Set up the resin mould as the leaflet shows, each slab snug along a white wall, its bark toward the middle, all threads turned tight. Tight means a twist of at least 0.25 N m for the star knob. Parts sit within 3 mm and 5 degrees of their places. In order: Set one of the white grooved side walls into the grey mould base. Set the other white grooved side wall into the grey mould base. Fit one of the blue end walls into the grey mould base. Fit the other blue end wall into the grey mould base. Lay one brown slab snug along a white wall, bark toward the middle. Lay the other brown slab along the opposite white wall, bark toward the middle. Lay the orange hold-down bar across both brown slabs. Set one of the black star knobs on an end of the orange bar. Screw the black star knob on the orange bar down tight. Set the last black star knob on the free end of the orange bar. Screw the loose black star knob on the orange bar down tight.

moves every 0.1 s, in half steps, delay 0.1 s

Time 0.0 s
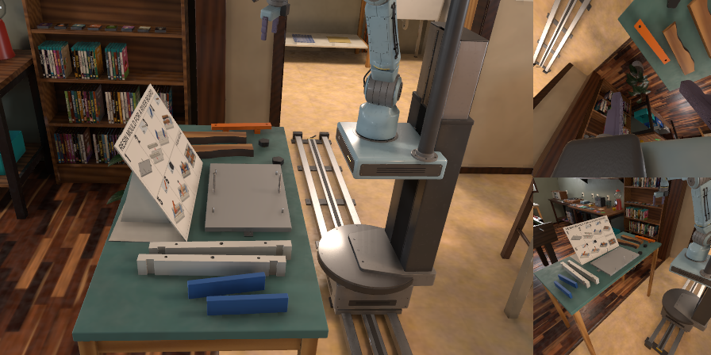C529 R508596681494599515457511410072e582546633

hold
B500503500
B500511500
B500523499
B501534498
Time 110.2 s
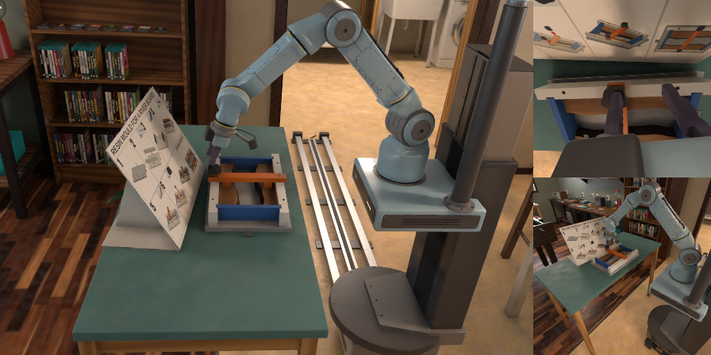C529 R467660556469595493480500598050e547564571

R522516484
R512516476
R500516472
R486516472
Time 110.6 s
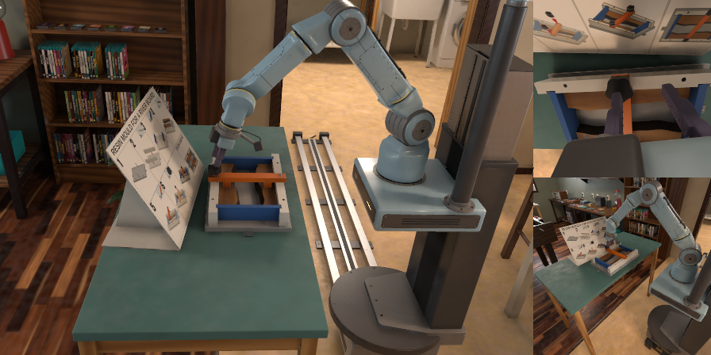C529 R470660554469595494480500598050e549562570

R476516480
R470516496
R472516510
R478516522
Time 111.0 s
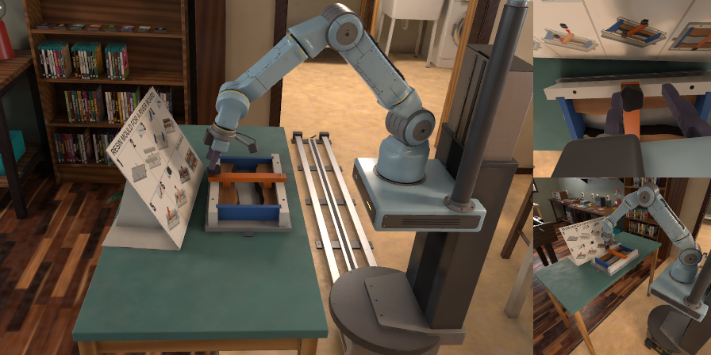C529 R466660551470595494480500598050e547565567

R488516530
R502516532
R514516528
R524516520
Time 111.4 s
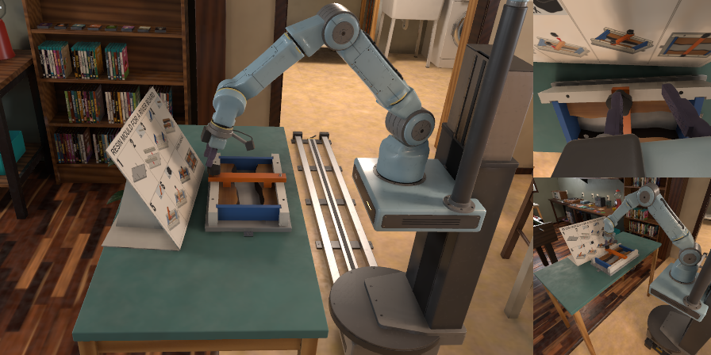C529 R465660555469595493480501598050e545565570

R528516508
R528516496
R522516484
R512516476
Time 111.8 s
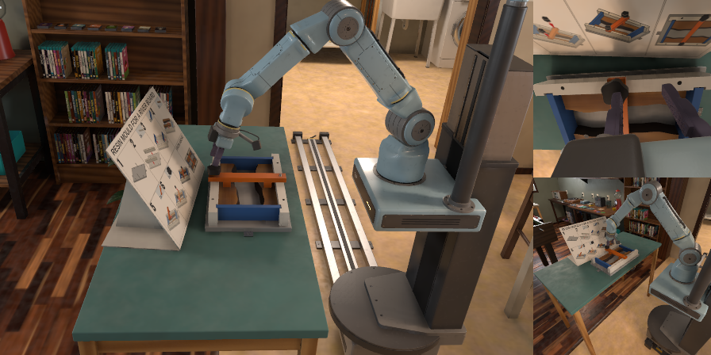C529 R469660556469595493480500598050e548563571

R500516472
R486516472
R476516482
R470516496
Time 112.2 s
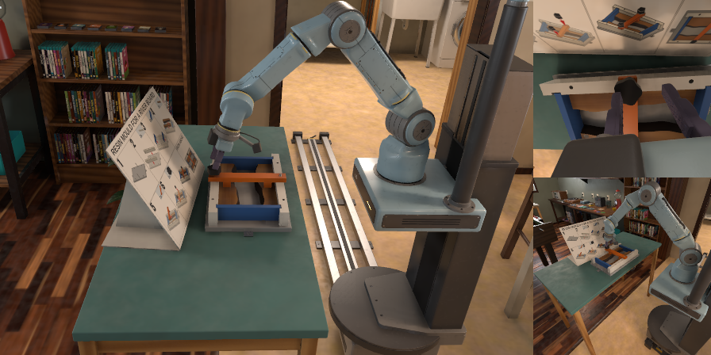C529 R469660551470595494480500598050e548563568

R472516510
R478516522
R488516530
R500516532
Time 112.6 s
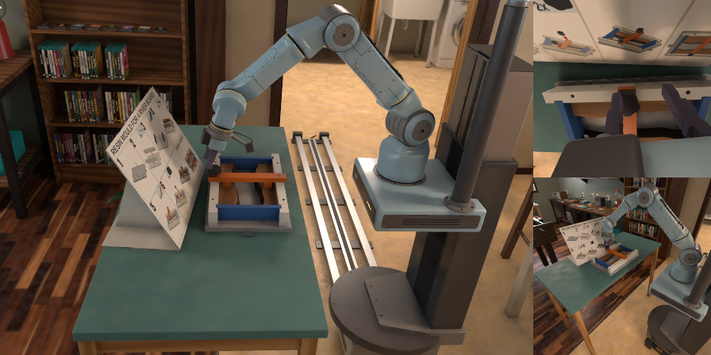C529 R464660552470595493480500598050e545566569

R514516528
R524516520
R528518508
R526518494
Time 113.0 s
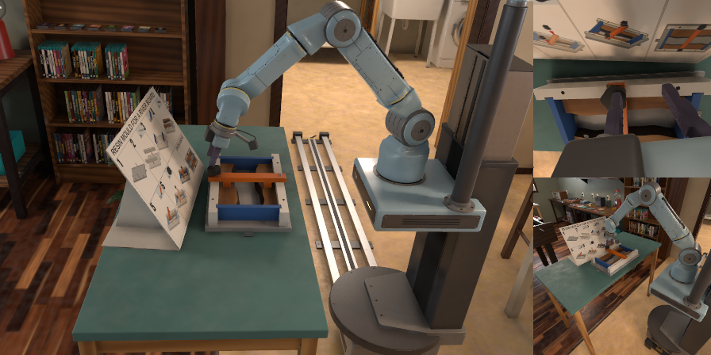C529 R466660556469595493480501598050e547564572

R522518484
R512518476
R500518472
R486518472
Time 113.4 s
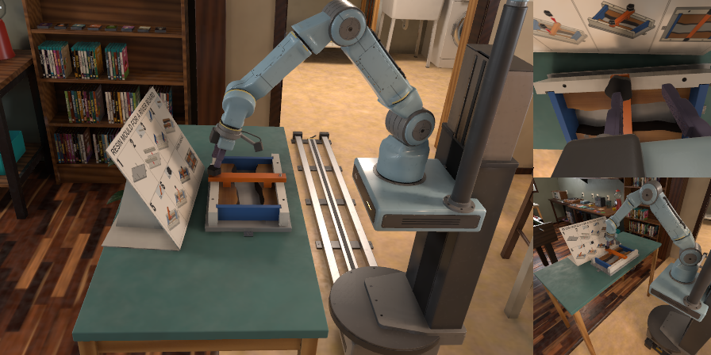C529 R470660554469595494480500598050e549562570

R474518482
R470518496
R472518510
R478518522
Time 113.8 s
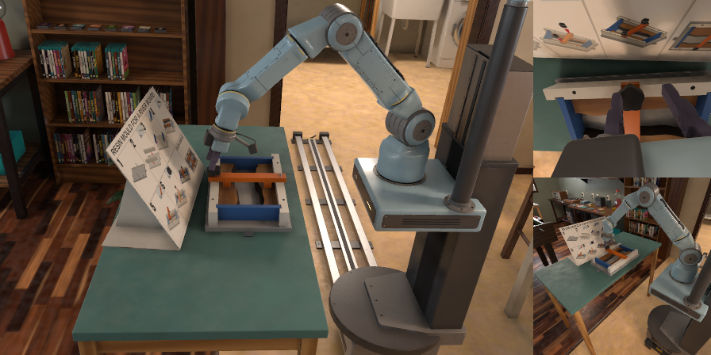C529 R467660550470595494480500598050e547565568

R484518526
R492518520
hold
hold
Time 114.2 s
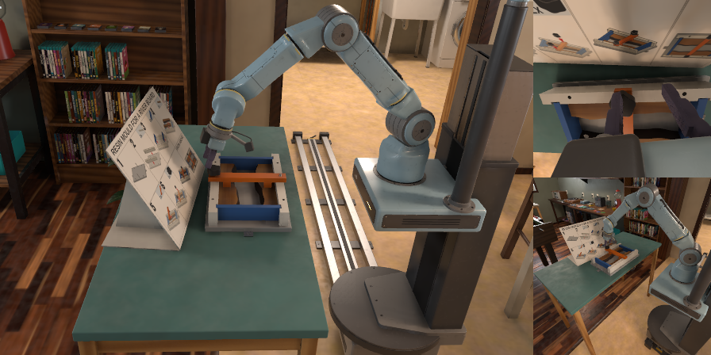C529 R464661553470595493480501598050e545566570

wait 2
R504516518
R512516526
R522516524
R526516510
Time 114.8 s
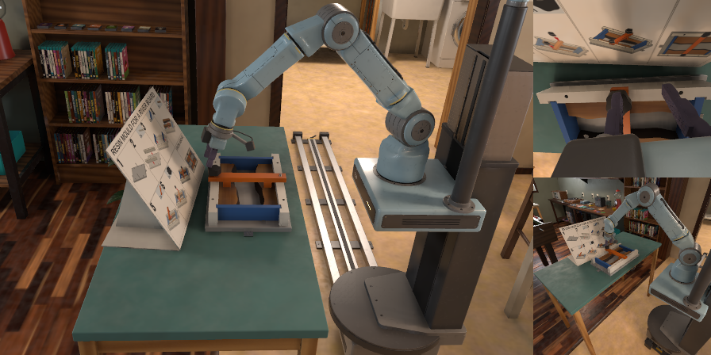C529 R465660556469595493480501598050e546565571

R528518498
R524518486
R516518476
R504518472
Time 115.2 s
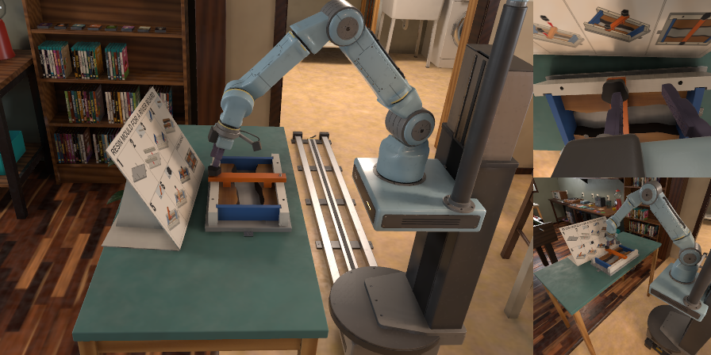C529 R469661556469595494480500598050e548563571

R492518472
R480518478
R472518492
R470518504
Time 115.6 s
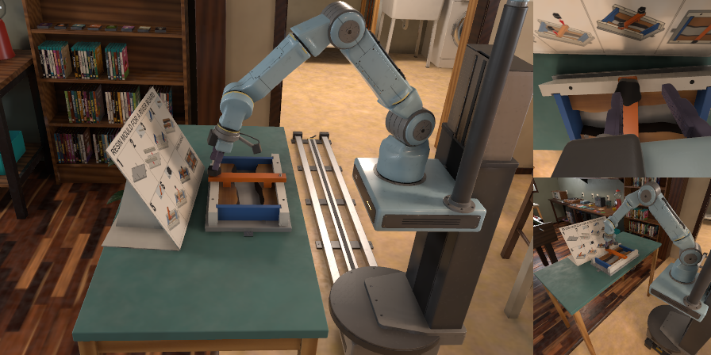C529 R468661551470595494480500598050e548564568

R474518518
R482514526
R490502522
R496486512502498498500
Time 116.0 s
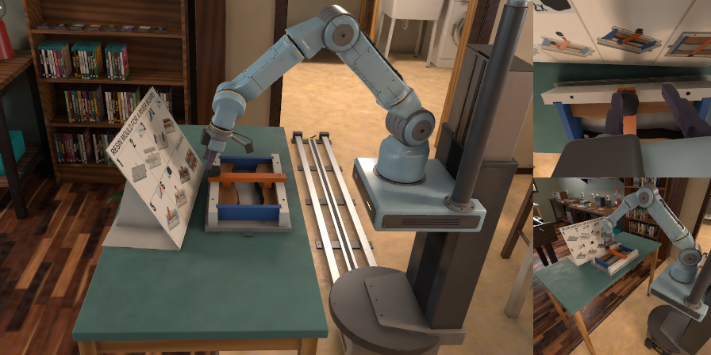C529 R464661553470595493480500598050e545566569

R500482502502492498500
R508488498502484496500
R512498494502472492500
R516502492504460488500
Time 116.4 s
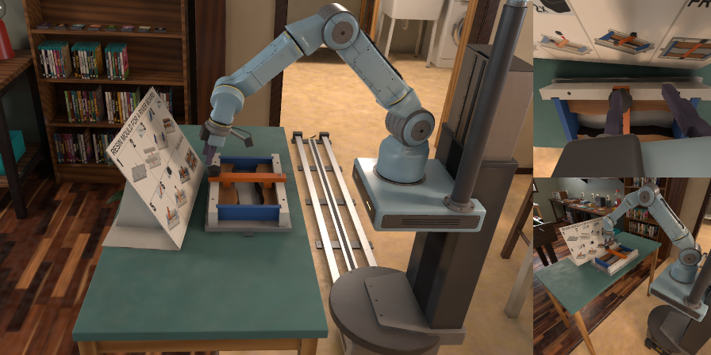C529 R464658554472596493474500597050e545565571

R520504494508448484500
R522508492510442482500
R522506492512440484500
R522506494512440486500
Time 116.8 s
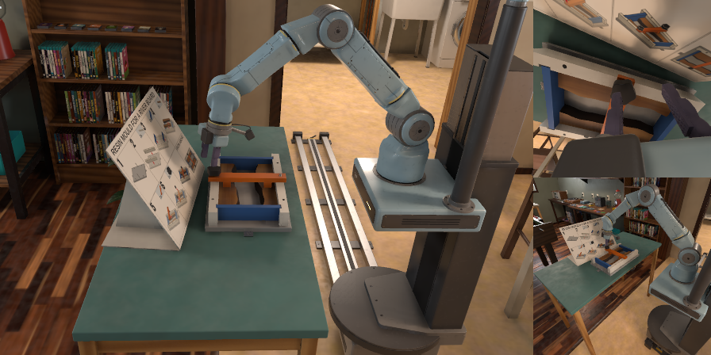C529 R468659553484598491445499584050e542567576

R520506494512444488500
R516506496512452492500
R512508496510466494500
R508514498508478496500
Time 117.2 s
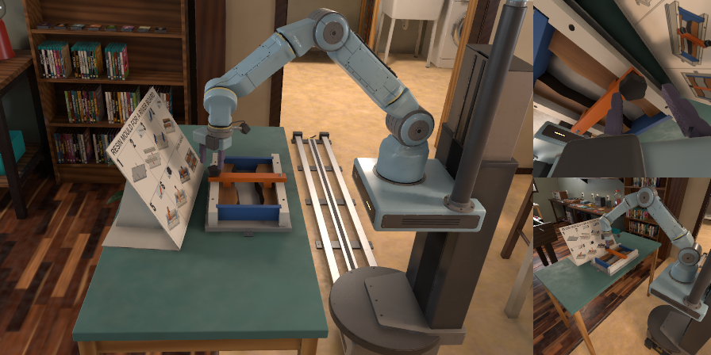C529 R472660551498600497413499550050e540569576

R504526500e494510488
R502532500e492512490
R500522500500500500500
hold
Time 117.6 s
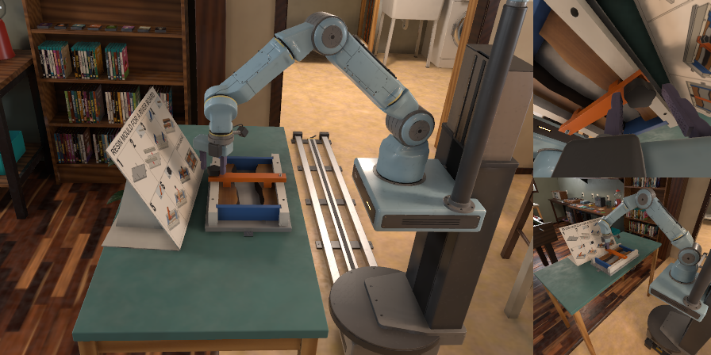C529 R474664551500600501409499541050e539571574

hold
R500500500
hold
hold
R498498498500504500497
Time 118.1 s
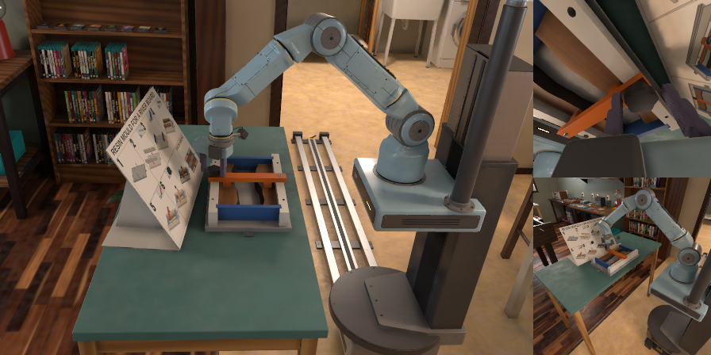C529 R474666551500600501409499541050e538571574

R496498496500510500493
R496498494498514500500
R498498494498512500482
R498498498500508500500
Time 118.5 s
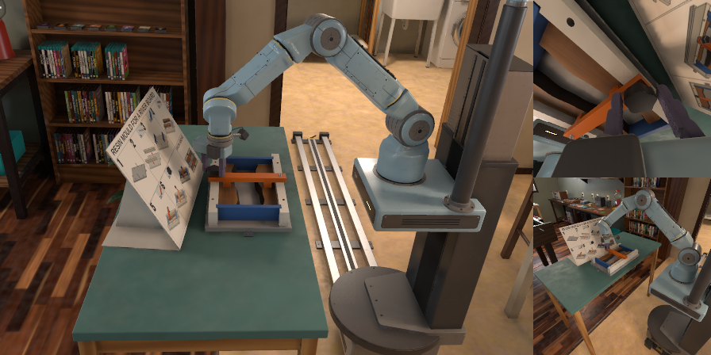C529 R473665550500600500412500547041e538572574

R498500500
hold
R502500498500502500500
R500500496500516500500
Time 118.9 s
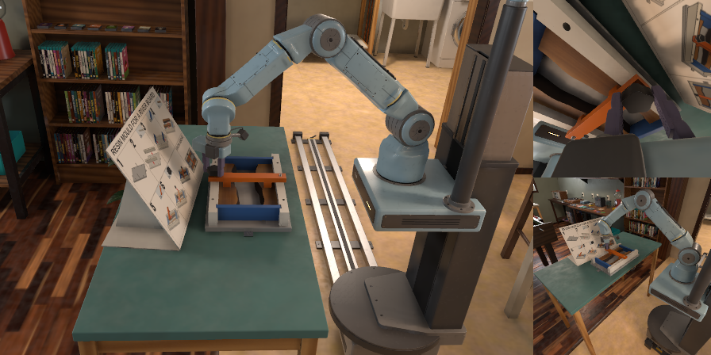C529 R472665550499600500413499549037e538572573

R498500494500532500500
R496500492500552500500
R494500490500566500500
R494500490500574500500
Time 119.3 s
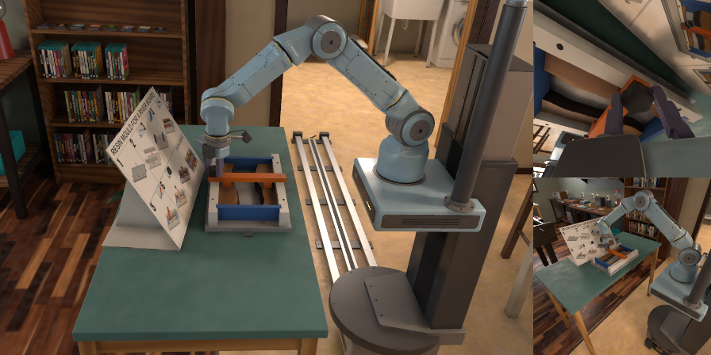C529 R471665549499600500431499572037e538573571

R492500490500576498500
R492500492500576498500
R492500492500572498500
R496500492500554498500
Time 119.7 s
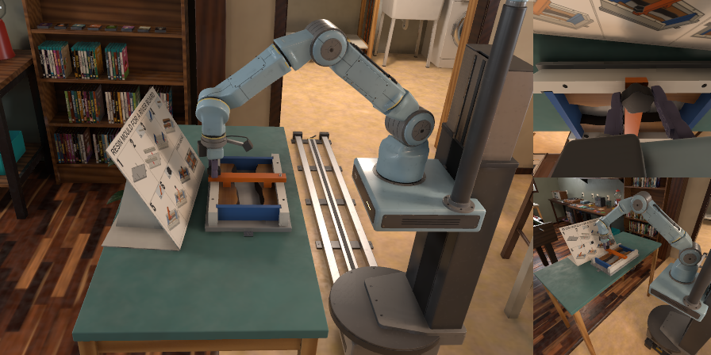C529 R469665549499600500479500598037e538574566

R498500492500536500500
R500500492500528500500
R500500492500526498500
R500500492500526498500
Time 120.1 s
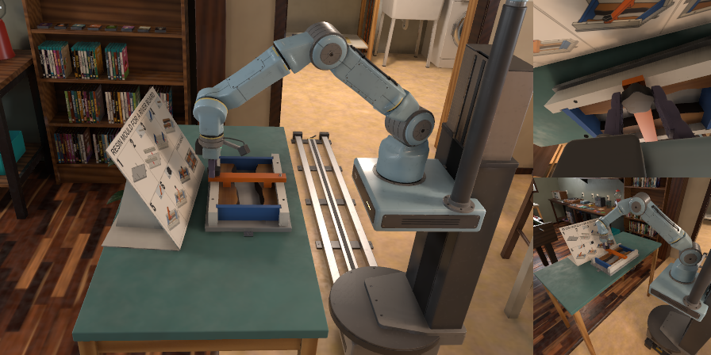C529 R467665549499600500506500600037e538576563

R500500492500526500500
R500500492500526500500
R500500492500526498500
R500500498500498500500
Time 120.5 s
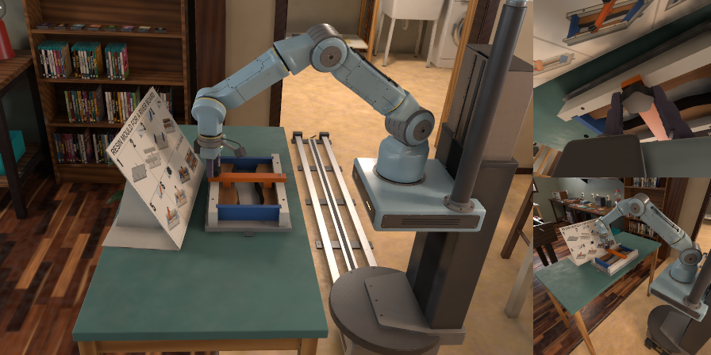C529 R467665549499600500525500597037e538577561

R502500498
hold
hold
hold
R498500498500510500500
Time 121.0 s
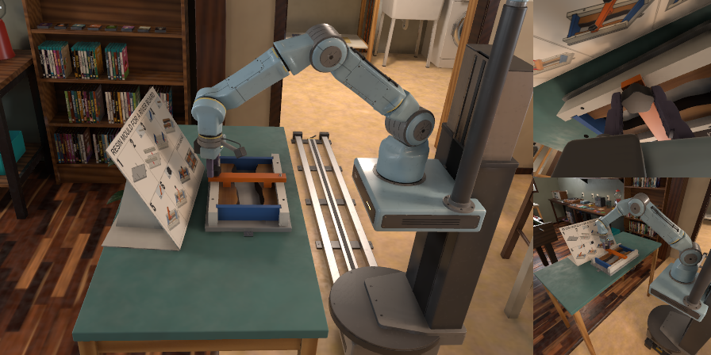C529 R467665549499600500522500598037e538577561

R496500500500522500500
R496500500500528500500
R496500500500528500500
R498500500500518500500
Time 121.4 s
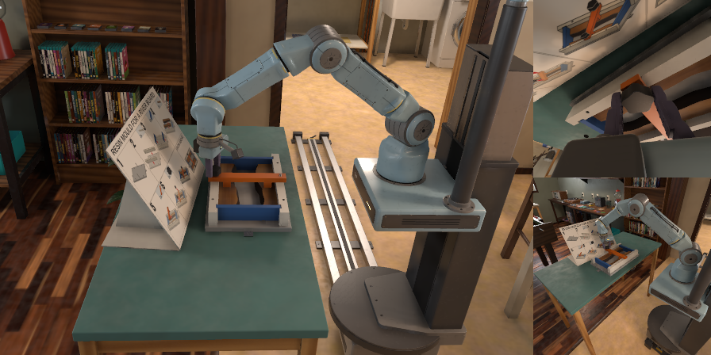C529 R466665549499600500536500593037e538577560

hold
R500500498
hold
R500500498500504500500
R498500498500508500500
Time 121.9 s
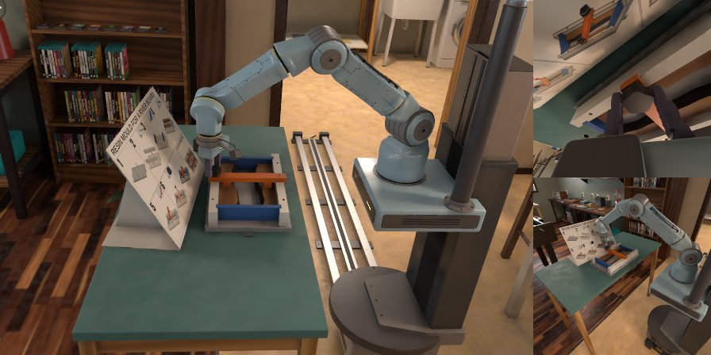C529 R466665549499600500540500591037e538578560

R498500498500512500500
R498500498500516500500
R498500498500516500500
R498500498
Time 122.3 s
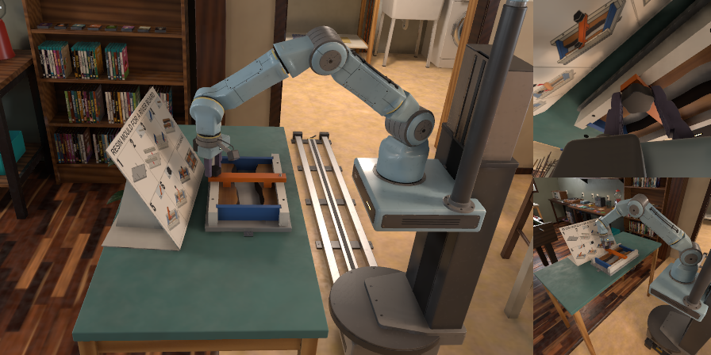C529 R466665550499600500547500588037e538578559

R498500498500506500500
hold
hold
R500500500500500500500
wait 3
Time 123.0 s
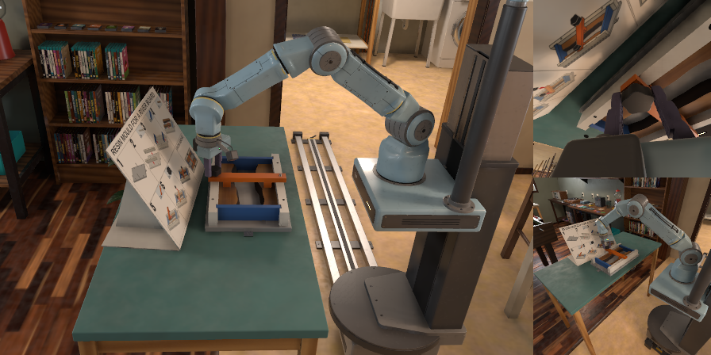C529 R466665550499600501550500587037e538578559

R500500498500500500513
hold
hold
R500500502
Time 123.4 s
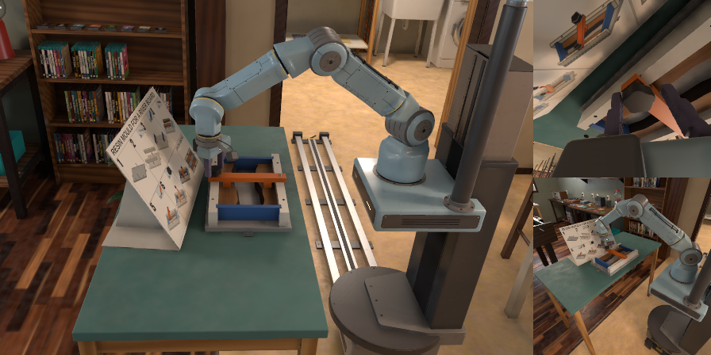C529 R466665549499600501550500587050e538578559

R498494500
R496476494500502500500
R496460492500502500504
R500448496
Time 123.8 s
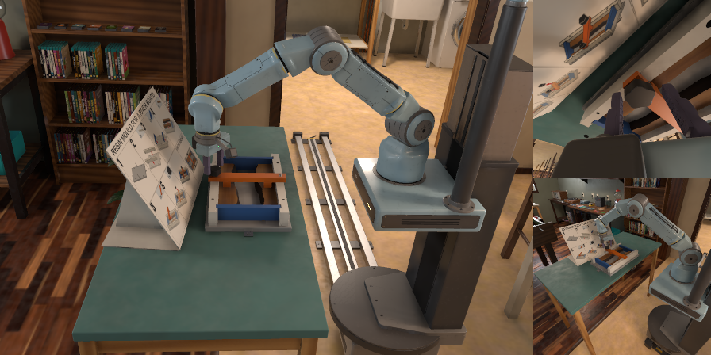C529 R465662549499600501550500586050e539578559

R504448508500502500504
R512460526500502502500
R524474550502500504500
R536486576504502506500
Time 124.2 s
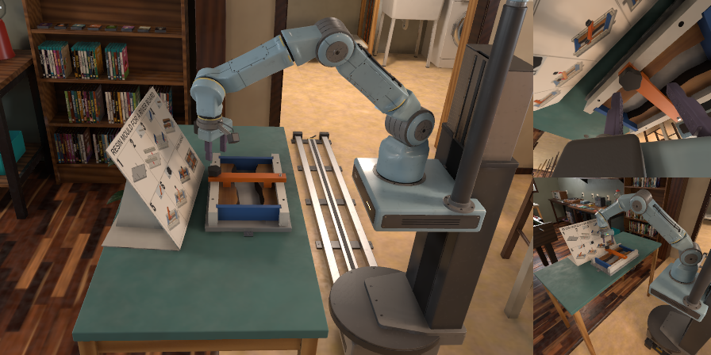C529 R467652552498600501551500586056e542573561

R546494598504504506500
R552498612504504506500
R556498618506502508500
R558498620506502508500
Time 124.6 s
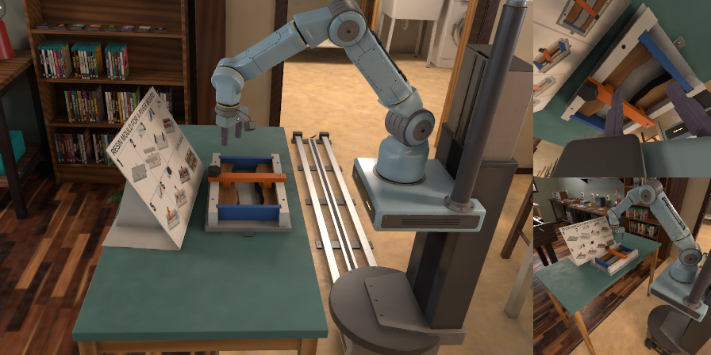C529 R475651571494600503553500585056e550562569

R558496622506504508500
R556496620506504508500
R558498620504504508500
R558498622504504506500
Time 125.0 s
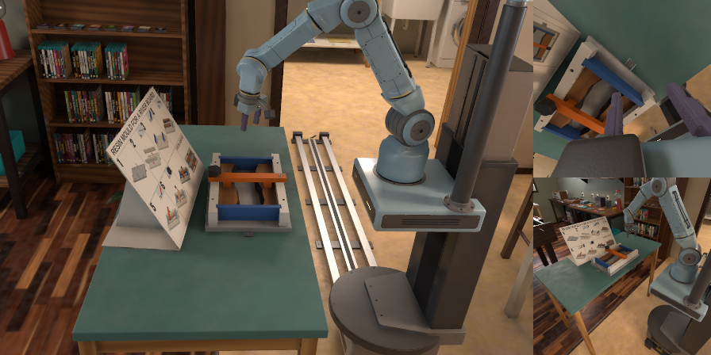C529 R489651600487599508555501584056e559553580

R558498620506506506500
R560502618506508508500
R564506614506508506500
R568508614506510506500
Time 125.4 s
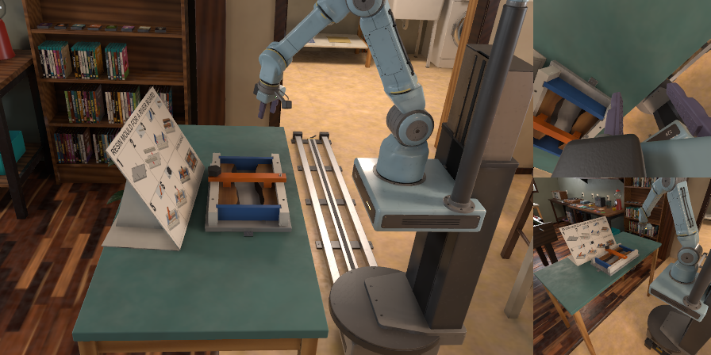C529 R502651626482598512559501581056e566548592

R570510612504514506500
R572514610504516504500
R576520606504518504500
R580522604504518504500
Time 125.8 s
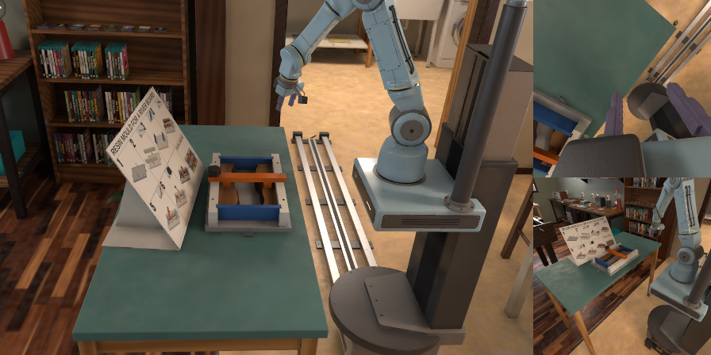C529 R518654651480596517567501575056e571546603

R582524604504522504500
R584528600504524502500
R586530598504524502500
R586534598502524502500
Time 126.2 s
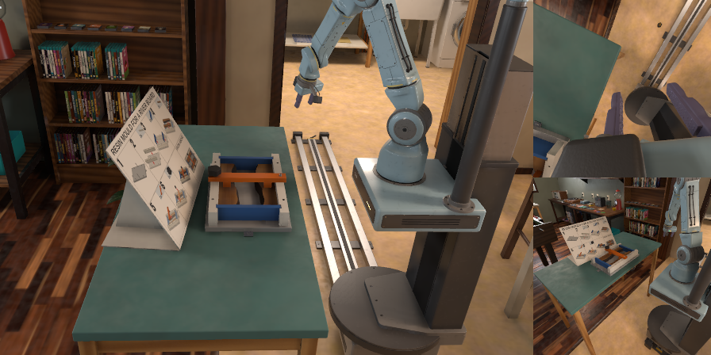C529 R536659673481595523578500563056e574547617

R584542596502524502500
R580554590504522502500e516532590
R572564580506520502500e520538592
R558570566504516502500e534544598
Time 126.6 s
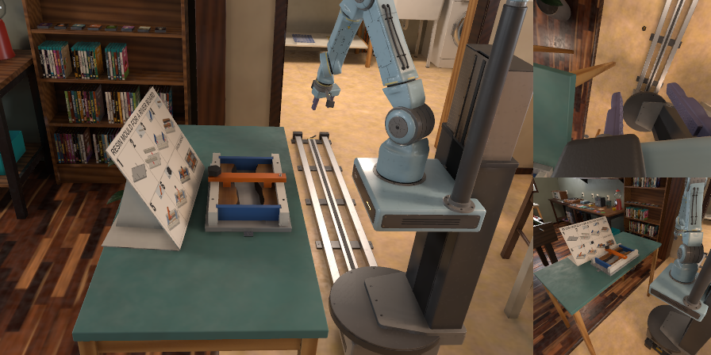C529 R552668691483595527586501550056e578552635

R548574552504512502500
R542588544504512502500
R536608538504510502503
R528620528504506502500
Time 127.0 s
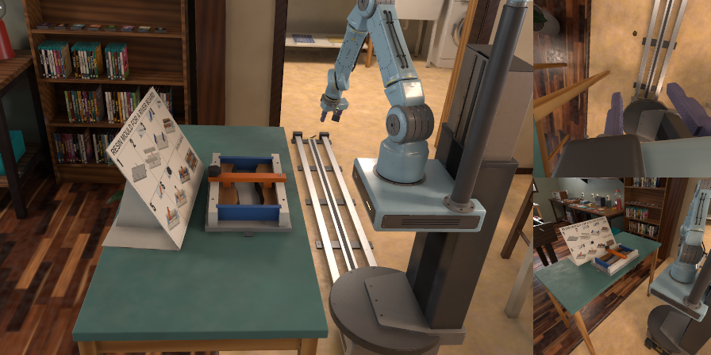C529 R564688704486594532592500540056e587563658

R518628516504504502500
R510632508504502502500
R504632504506502502500
R502632500
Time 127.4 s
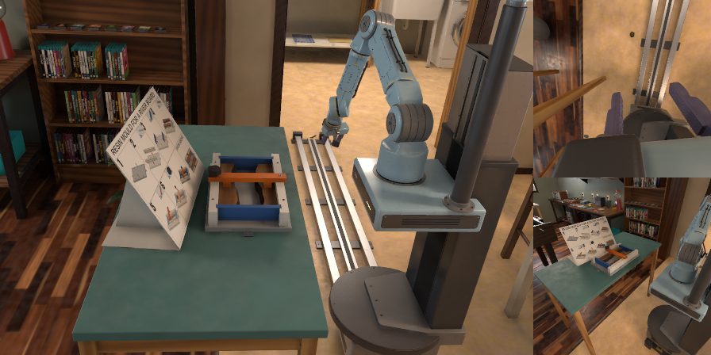C529 R568716708485592535593500538059e596587680

R502634498504500502500
R502622500504498502503e514630540
R502608500504500502500e514616528
R502584498e508590516
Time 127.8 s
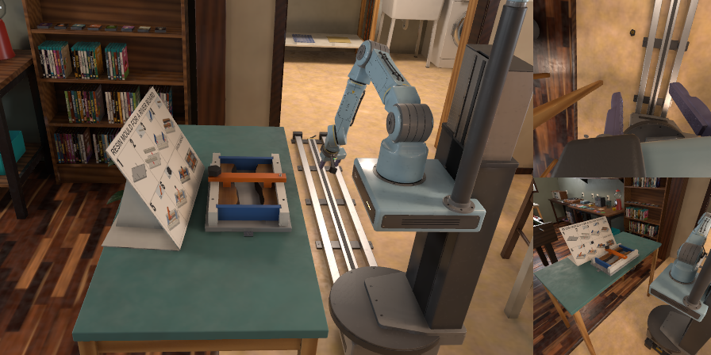C529 R568743708484591538593501538062e599616692

R502560498502500500500e504564508
R502534500
hold
hold
